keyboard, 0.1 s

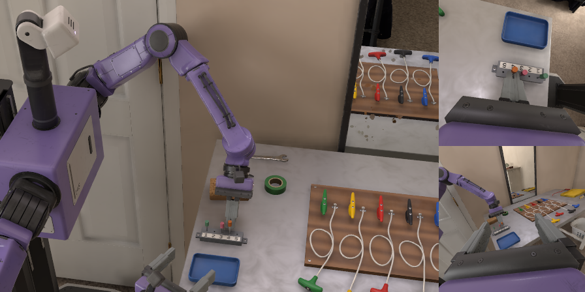R -53 1132 973, 58 7 81, 82 1 -58, 94. L 40 1326 1287, -10 80 -59, -99 0 16, 2. Camera 2211, 1 64 77, 100 -1 0

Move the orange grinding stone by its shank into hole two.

L> r10 x2
